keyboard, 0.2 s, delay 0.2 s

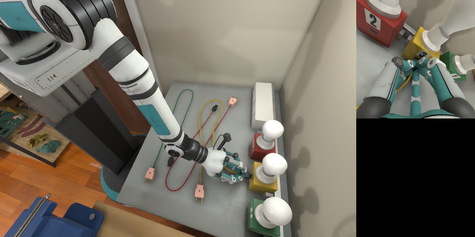R 136 588 197, 83 50 -26, -43 27 -86, 12, tips 0 -13 145, 13 -4 145, 8 11 145, -9 13 146, -14 -5 146. Camera 633, -12 78 62, 99 15 0

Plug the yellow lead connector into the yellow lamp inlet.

> d3 r1 s2 x12
